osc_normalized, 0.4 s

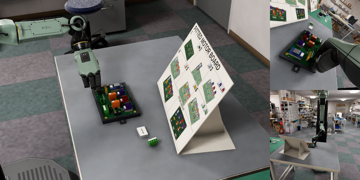R 412 -102 32, 10 -5 -99, -14 -99 4, 0, tips 19 44 148, 21 73 151, 8 54 75, -14 52 67. Base. Camera 160 -1238 819, 28 77 -57, 93 -36 -4

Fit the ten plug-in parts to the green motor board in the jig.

[-0.001, 0.000, 0.115, 0.000, 0.000, 0.000, 0.95, 0.005, -0.019, 0.003, -0.001, 0.021, -0.004, 0.000, 0.000, 0.000, 0.000, 0.000, 0.000, 0.000, 0.000, 0.000]
